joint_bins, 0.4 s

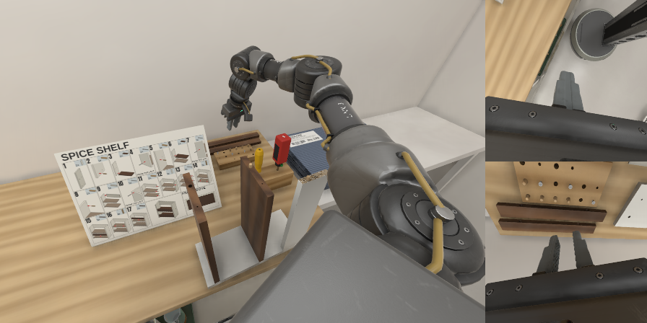R joints 98 49 -102 57 -69 3 103, 670 -538 166, 33 -3 -94, 7 100 -1, 22. L joints 149 59 -122 123 -72 46 -120, 384 320 360, -4 -34 -94, -99 15 -1, 0. Torso joints 781. Base. Head -44 42. Camera 110 -58 624, 54 -52 -67, -69 -72 0

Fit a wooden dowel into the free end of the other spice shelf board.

96 120 133 123 158 122 126 51 129 129 128 129 128 128 128 1 128 128 128 128 128 128
